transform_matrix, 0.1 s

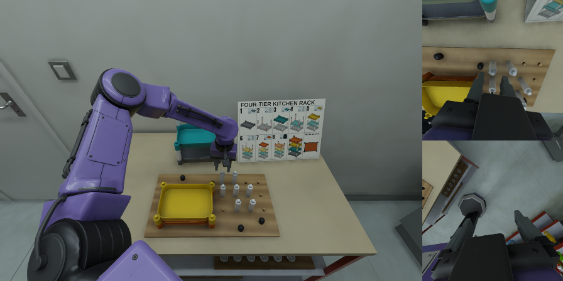R 372 -453 475, 0 0 -100, 0 -100 0, 94. L 526 306 124, 0 0 -100, 47 -88 0, 38. Base. Head 38 44. Camera 115 51 734, 57 44 -69, 61 -79 0
right matrix: 1.000 0.000 0.000 0.372 0.000 -1.000 0.000 -0.453 0.000 0.000 -1.000 0.475; gripper: 0.094
left matrix: 0.881 0.474 0.001 0.526 0.474 -0.881 -0.002 0.306 0.000 0.003 -1.000 0.124; gripper: 0.038
base: 0.000 0.000 0.000
head: 0.656 0.761

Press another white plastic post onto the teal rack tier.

right matrix: 1.000 0.001 0.000 0.373 0.001 -1.000 0.000 -0.454 0.000 0.000 -1.000 0.475
left matrix: 0.881 0.473 0.002 0.526 0.473 -0.881 -0.003 0.306 0.000 0.003 -1.000 0.121
head: 0.654 0.761
